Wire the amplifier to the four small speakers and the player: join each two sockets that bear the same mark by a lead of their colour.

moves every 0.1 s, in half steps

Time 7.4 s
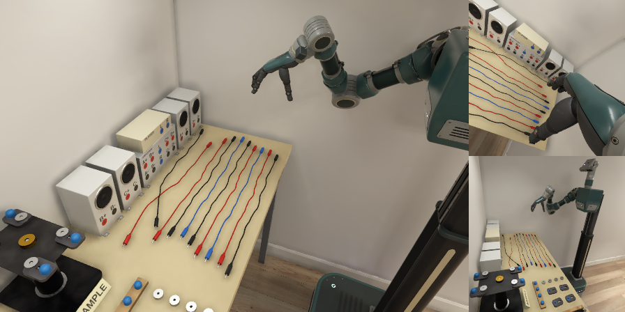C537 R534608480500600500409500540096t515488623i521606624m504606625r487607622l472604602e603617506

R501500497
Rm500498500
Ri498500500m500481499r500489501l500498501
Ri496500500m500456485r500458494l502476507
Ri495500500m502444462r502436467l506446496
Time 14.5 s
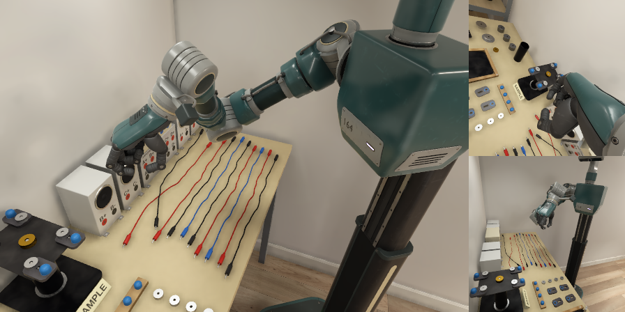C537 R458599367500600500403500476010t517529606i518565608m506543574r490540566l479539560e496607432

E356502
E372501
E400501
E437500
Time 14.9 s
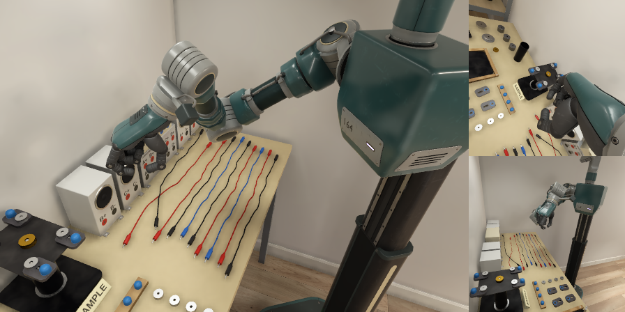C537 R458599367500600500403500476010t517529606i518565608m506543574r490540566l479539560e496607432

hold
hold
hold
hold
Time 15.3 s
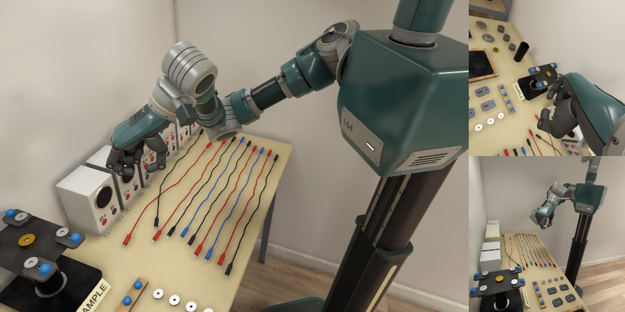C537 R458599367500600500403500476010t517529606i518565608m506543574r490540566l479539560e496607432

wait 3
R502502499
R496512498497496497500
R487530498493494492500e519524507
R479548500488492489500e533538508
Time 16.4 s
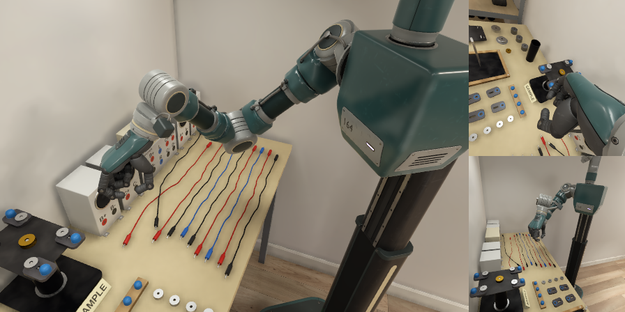C537 R450618369513598484406507466010t517529606i518565608m506543574r490540566l479539560e508619435

R463628556472500492500e590558528
R471638573475506495500e597554530
R478644591479514500500e600546530
R490646604484518503500e601538528
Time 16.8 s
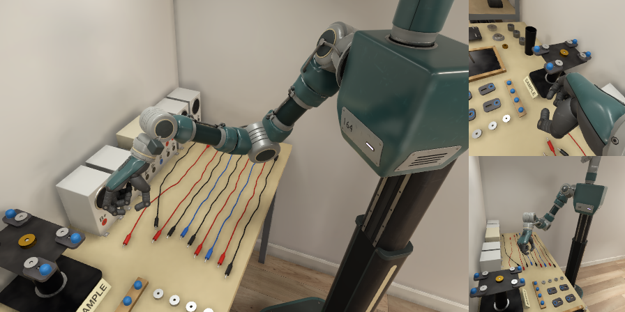C537 R443645383516593467405505469010t517529606i518565608m506543574r490540566l479539560e527630441

R502640615488522505500e597530527
R514628617494522505500e589522526
R522610614500522506500e578514523
R524590598502518506500e563508517
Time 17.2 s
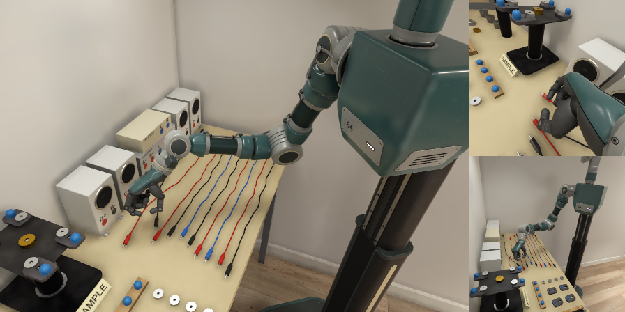C537 R445672406507591460402500483010t517529606i518565608m506543574r490540566l479539560e546635446

R523566575504514505500e546504513
R518538545503510503500
R509514519
hold
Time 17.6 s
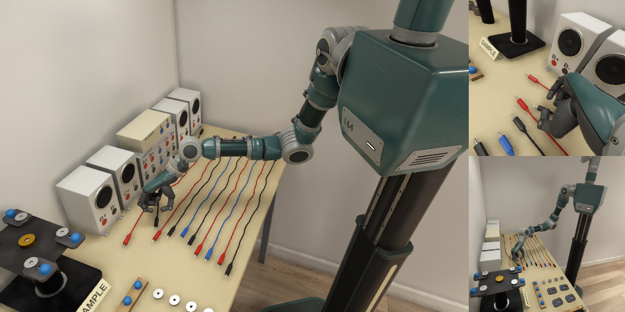C537 R448681418502592461401498490010t517529606i518565608m506543574r490540566l479539560e553636448

hold
hold
R500512500501502502500
R495528504
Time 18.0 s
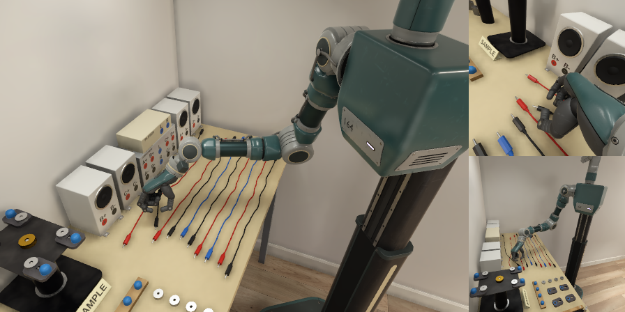C537 R448682418502592461400498490010t517529606i518565608m506543574r490540566l479539560e553636448

R493540504501504502500
R491542505501506502500
R494536502
R498528501
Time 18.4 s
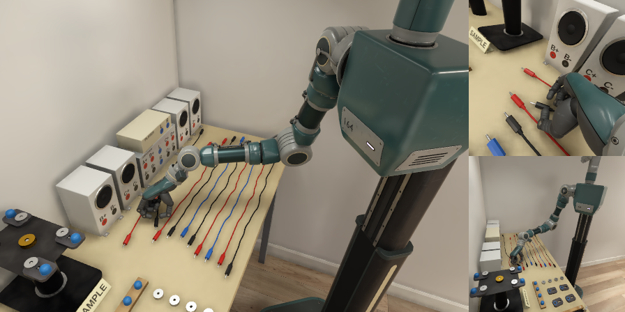C537 R446690419501592462400498493010t517529606i518565608m506543574r490540566l479539560e551636446

R503524500
R504522499
R502514499
hold
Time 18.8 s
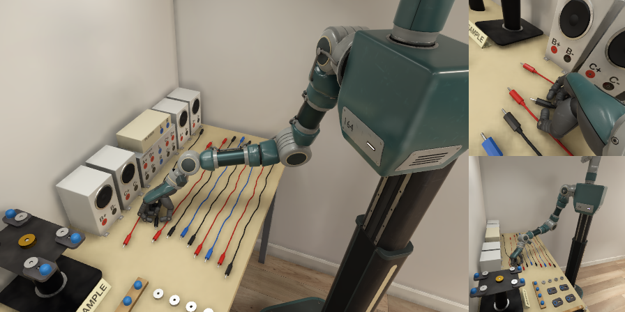C537 R446694419500592461400497493010t518529606i518565608m506543574r490540566l479539560e550636446

hold
hold
R503502497
Rt499500501
hold
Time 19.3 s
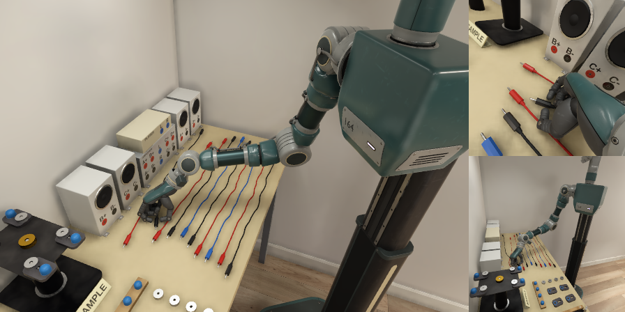C537 R446694419500592462400498493010t518529606i518565608m506543574r490540566l479539560e550636446

Rt499501501
R503502497
hold
hold
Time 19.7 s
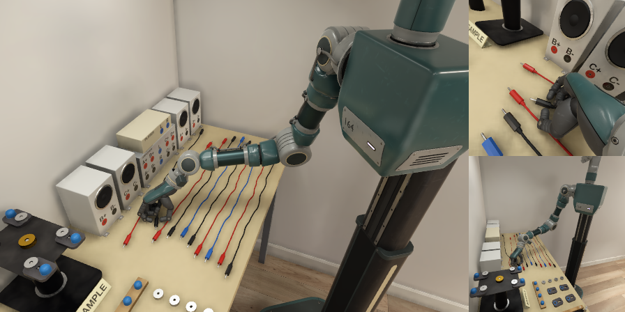C537 R446694419500592462400498493010t518529606i518565608m506543574r490540566l479539560e550636446

Rt500502501i500497500
Rt500505500i500495500
Ri500495500
R502504499i501495500
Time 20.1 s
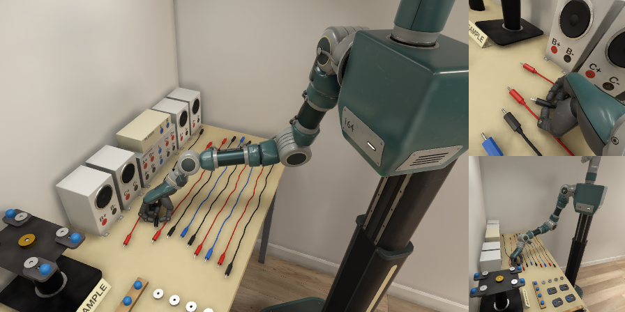C537 R446694419500592462400498493005t518532607i518561608m506543574r490540566l479539560e550636446

Ri501495500
Rt499502500i500495500
Rt499500499i500498498
Rt500505498i501494497m500500498r500500498l500500498
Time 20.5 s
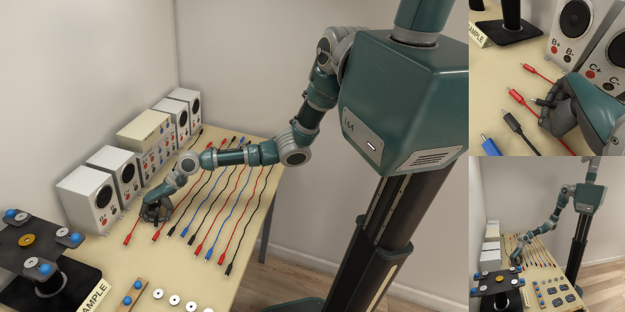C537 R445694419500592462400497493003t518533606i518557609m506543574r490540566l479539560e550636446

Rt500509496i502491495m500500497r500500497l500500497
Rt500510496i502490495m500500497l501500497
Rm500500497r500500497l501501497
R503500497m500500497r500500497
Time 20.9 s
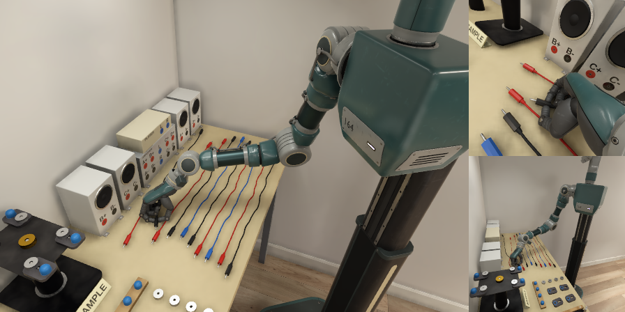C537 R445694419500592462400498493001t518534606i519556608m506543571r490540563l479539556e550636446

R503498497m500500497l500500498
R507490496m500500497r500500497l500500498
R515482493t500508497i501492496m500500497l500500498
R529468485500508500500t501505498i501494497m500500497r500501497l500501498
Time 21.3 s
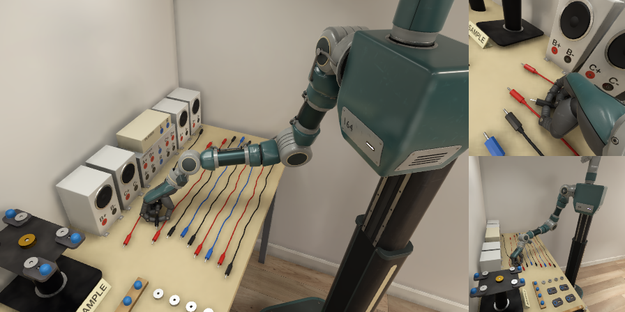C537 R446693419500592462400498493001t518534606i519556608m506543567r490540560l479540554e552636446

R543458476499516498500t501504499i501495498m500500497l500501498
R556454467500526497500t500504498i501494497m500501498e569510469
R561458460499532496500t500506497m500501498r500501499l500501499e572506470
R561466458499536496500t500507497i501492496r500501499l500501499e570504471
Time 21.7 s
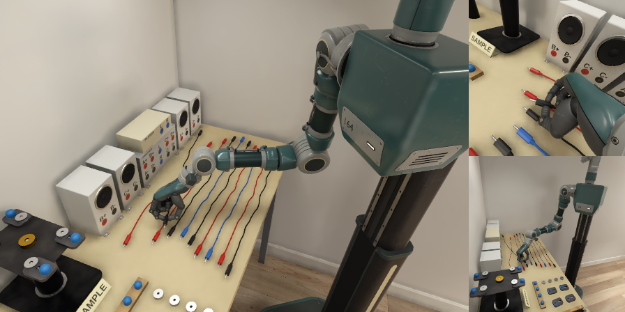C537 R456684413496592462400499510002t518534606i518556608m506544564r490541558l478541552e565638440

R557474459499536496500t501508496i502491495m500501499e563502469
R555480460499536496500t501509496r499501499e559500465
R557482459496536495500t501510495i502490494e557496461
R557484459496536495500t501508496i501491495r500501499e554494461
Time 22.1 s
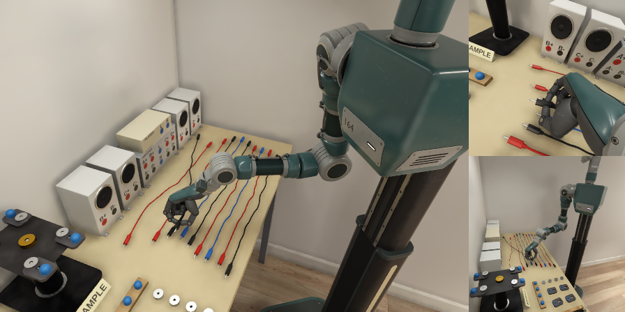C537 R468680405488592462406502535002t518534606i519556608m506545563r490542557l478542551e578638432

R556488457499536496500t501509496r500501499e550492460
R557490456499536496500t501508496e547490459
R559490455497536497500t501507497i502492496e545488464
R562492452496536495500t501506497i502493496e543486468
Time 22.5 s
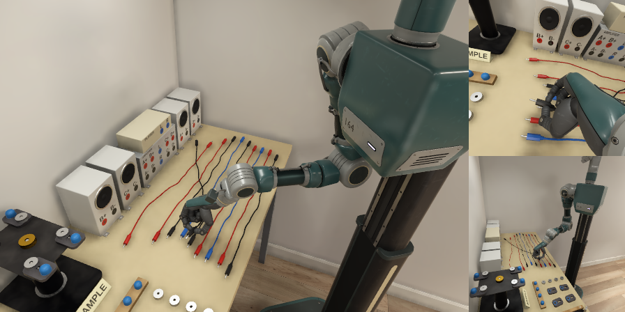C537 R479677396481592465418506558002t518534606i518556608m506545563r490543556l478542551e588636424

R565492449496534495500t500505498i501494497e539486472
R562494449497528497500t500504498i500495497e532488485
R556496454499522498500e523492502
R542498466t501504498e510496512
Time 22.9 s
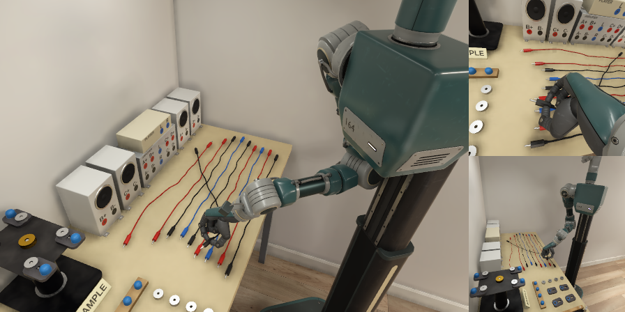C537 R491676386476591467432508573002t517534606i518556609m506545563r490543556l478542551e595634421

R527500479m500500501e505498515
R514500488e501500510
Rr500500501
hold
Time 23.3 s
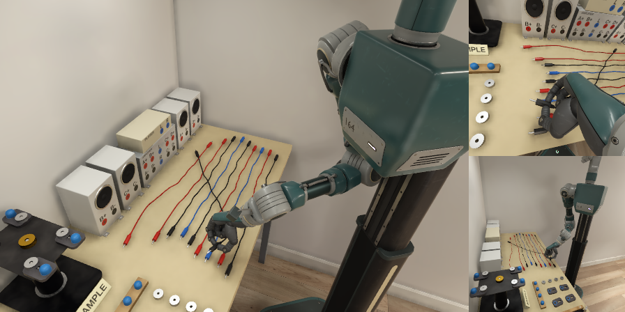C537 R495676383475591467433508574002t518534606i518557608m506545563r490543556l478542551e596633423

hold
hold
hold
R499502498
hold
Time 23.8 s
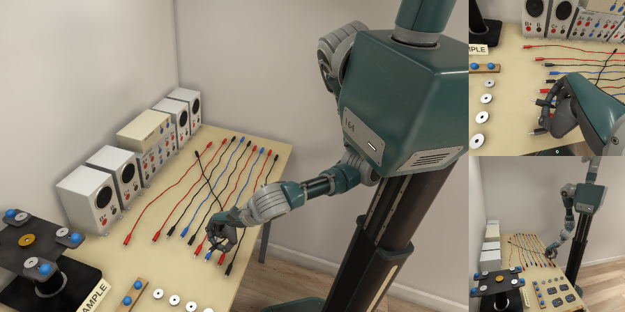C537 R494676383476591467433509574002t518534606i518557608m506545564r490543557l478542551e595633423

hold
hold
R490500506500502500500e482508519
R473500518500504500500e459514538
R456500541499512498500e435520559
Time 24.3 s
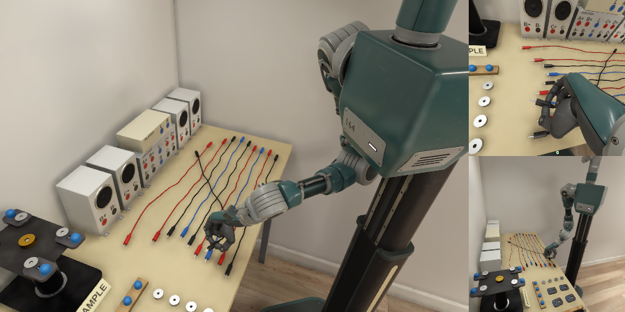C537 R492676385475591468434509575002t518534606i518557608m506545564r490543557l478542551e591635426

R445502558496520498500e421518568
R441504570496530498500e420512564
R445502571496534498500e427506550
R451502566496536498500e433502542
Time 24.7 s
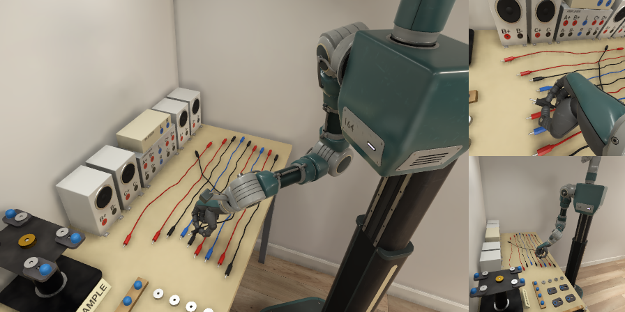C537 R480677399470590470449512585002t518534606i518557608m506545564r490543557l478542551e576637439

R456502565495536497500e438500535
R457502564495538497500e452500515
R459502562496538498500e464502495
R459502557496538498500e469504482
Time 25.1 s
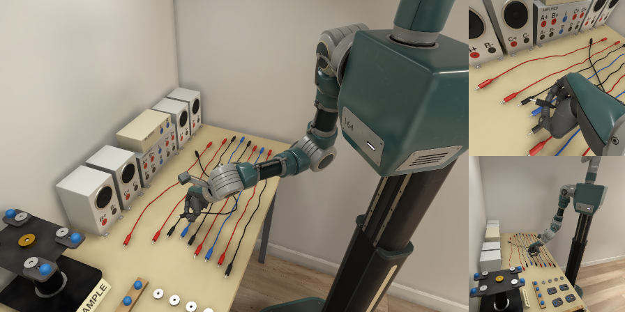C537 R471677412464590475474516595002t518534606i518557608m506545564r490543557l478542551e566638442

R456504556496538498500e457502493
R453506556494538500500e447498503
R451508556496538501500e446498499
R447510554496538501500e446500483
